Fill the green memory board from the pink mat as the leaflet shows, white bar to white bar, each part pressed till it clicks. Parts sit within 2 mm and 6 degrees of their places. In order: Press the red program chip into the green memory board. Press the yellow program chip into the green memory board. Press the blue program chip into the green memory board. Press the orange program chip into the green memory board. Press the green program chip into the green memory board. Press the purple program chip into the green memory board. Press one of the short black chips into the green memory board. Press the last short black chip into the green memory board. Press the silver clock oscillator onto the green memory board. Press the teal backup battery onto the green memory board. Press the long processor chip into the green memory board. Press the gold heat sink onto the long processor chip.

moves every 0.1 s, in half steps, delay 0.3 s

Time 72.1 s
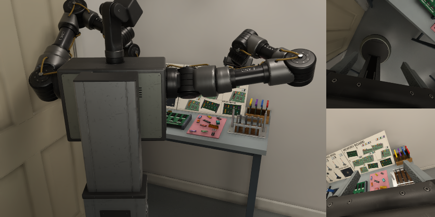C522 R588594600521550584593517467110e613566496 L460621572500600500600500501110e404528586

hold
R500496500 L500496500
R500484500e500484500 L500484500e500484500
R500468500e500468500 L500468500e500468500
R499452498e501456502 L500454500e499454498
R497444499e500454504 L497446499e495450496
R497448499e499454503 L497448499e496452498
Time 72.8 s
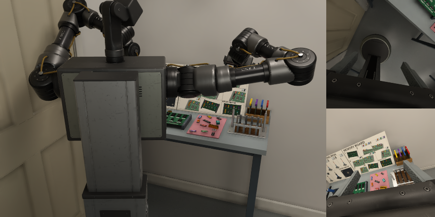C522 R588592601521550584593517467110e613565496 L460619572500600500600500501110e404527585

R498456501e500456500 L500454500e500456500
R500458500e500458500 L500458500e501458502
R500456500e500458500 L500456500e500456500
R500456500e500456500 L499456498e500456500
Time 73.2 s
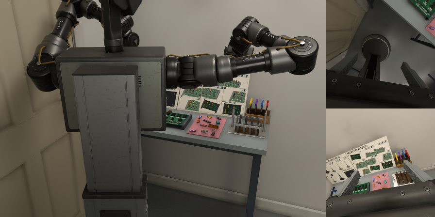C522 R588581600521550584593517467110e613556497 L460609572500600500600500501110e403517585

R500458500e500456500 L499458498e501458502
R500458500e500456500 L500460500e501458502
R498464501e501458497 L500466500e504462502
R498480501e501468497 L500478500e505474504
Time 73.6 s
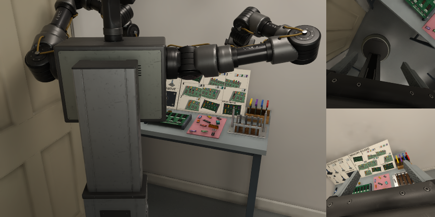C522 R588572600521550584593517467110e613547497 L460600572500600500600500501110e403508585

Re501486497
hold
hold
hold
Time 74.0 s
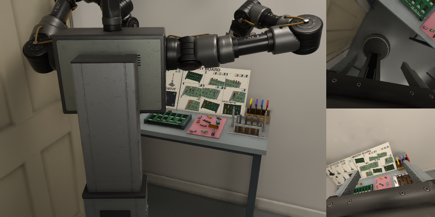C522 R588566601521550584593517467110e613538496 L460594572500600500600500501110e404500586

R499498498
L496498505503500501500
L491494512504500502500
L480488526510502506500
L470480543517502509500
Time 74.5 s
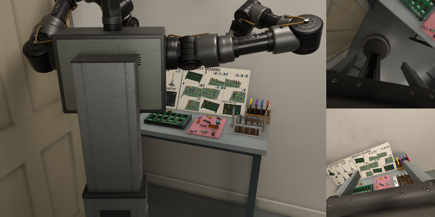C522 R588566600521550584593517467110e613538496 L460594572500600500600500501110e404500586

L456472563524504513500
L443462583531504517500
L432456597537506520500e489450455
L427452604543506521500e497440441
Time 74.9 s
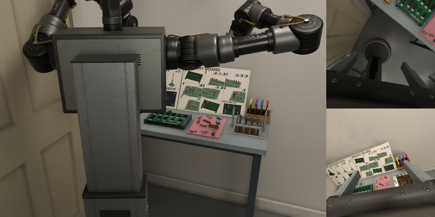C522 R588566600521550584593517467110e613538496 L457592577496600507600504500110e403497584

L425448608544506523500e504444440
L425446608544506523500e510452443
L427446604541506522500e508468458
L434450596538506521500e503482477
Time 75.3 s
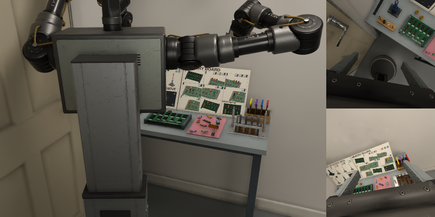C522 R588566601521550584593517467110e613538496 L444583596485594531599516499110e401488575

L443458583534506517500e499496494
L451462574530506515500
L459468560526504512500
L468474545521502511500
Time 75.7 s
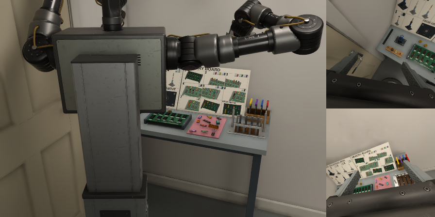C522 R588566600521550584593517467110e613538496 L429573617474578557595531501110e401481567

L477482532514502508500
L487488522509502504500
L491494512505500501500
L496498505503500501500
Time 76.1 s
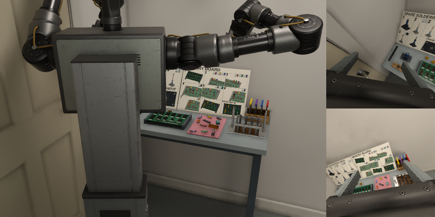C522 R588566600521550584593517467110e613538496 L420566630469564570592539505110e400481567

hold
hold
B501500499
B509500491
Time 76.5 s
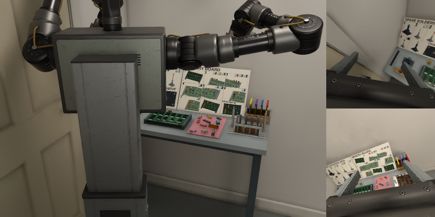C522 R588566600521550584593517467110e613538496 L419565633468560573591541506110e400481568

B524499476
R502500503 L501502506 B541499460
B551498452
B553498450
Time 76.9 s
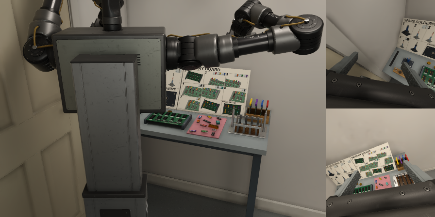C522 R589566599522549584592517466110e613538496 L420564635469560574591541505110e401481569

L505504509 B547498454
B533499468
L497492483 B516500485
R492492484 L489490481
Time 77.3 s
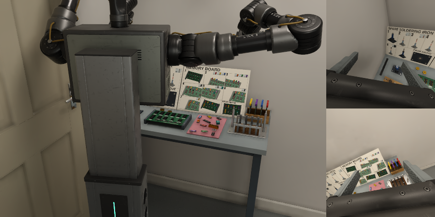C522 R605567603533550580587517453110e613538494 L442565661479560577591541492110e412481594

hold
hold
L501504506
hold
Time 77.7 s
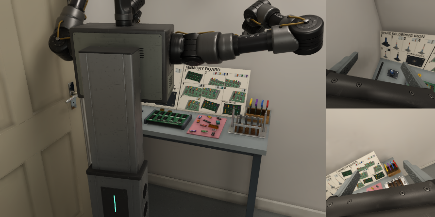C522 R609566601537550579585517450110e613538494 L449564666483560578590541489110e418481606

hold
hold
hold
hold
